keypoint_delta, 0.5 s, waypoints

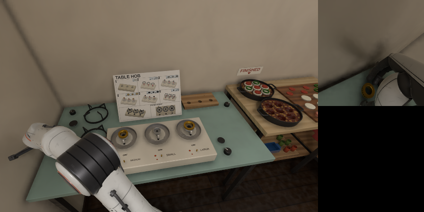R -560 741 458, 0 100 0, -65 0 76, 55, tips 21 28 176, 33 105 178, 9 105 178, -14 57 93, -30 56 85. Base. Camera 762, 0 67 74, 100 0 0

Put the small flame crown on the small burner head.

R500502500492500511509500491t500506500i500491500m500493500r500499500l501500500 B500500500
